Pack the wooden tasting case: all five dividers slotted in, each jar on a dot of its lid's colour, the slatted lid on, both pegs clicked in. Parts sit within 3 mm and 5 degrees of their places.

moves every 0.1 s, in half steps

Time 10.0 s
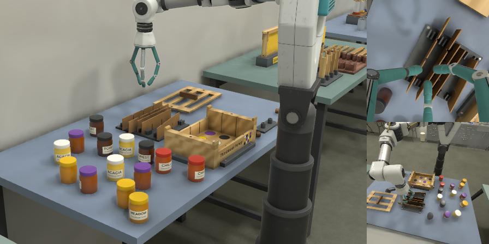C522 R466656746500600500582500443022t500482699i515509700m485509700e553565729

R504484498
R508516503
R513562509
R517602513
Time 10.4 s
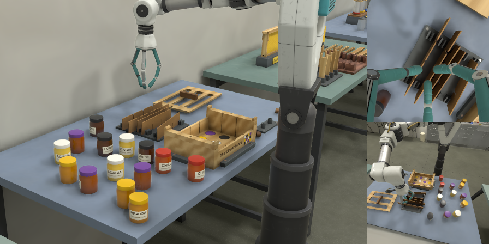C522 R467661747500600500582500443022t500482699i515509700m485509700e553566729

R515612513
R513592511
R511564507
R506534502
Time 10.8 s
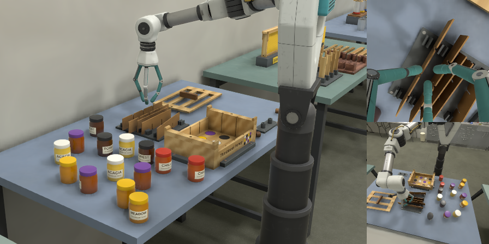C522 R469676749500600499582500443022t500482699i515509700m485509700e551574727

hold
R502502498
hold
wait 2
R497498494i501500500m499500500
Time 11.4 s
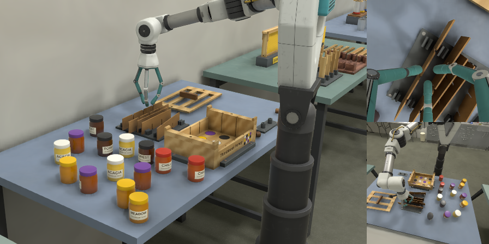C522 R469677750500600500582500443022t500482699i515509700m485509700e551575726

R493500491500498500500
R489506489
R491514489
R495528492
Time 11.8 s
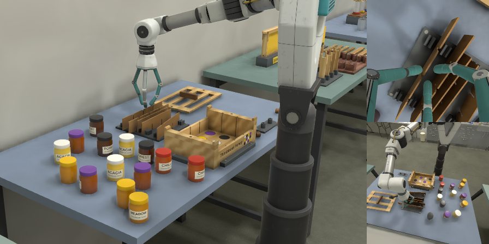C522 R467679749500600500583500444023t500482699i516509700m484509700e549576725

R499538494
R502538496
R500528496
R502516498
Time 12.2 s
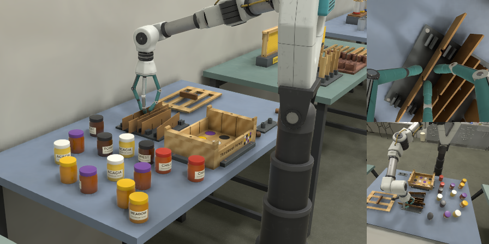C522 R467685748500600500583500444023t500482699i516509700m484509700e547580722

hold
hold
hold
hold
Rt500505500i495497500m505497500
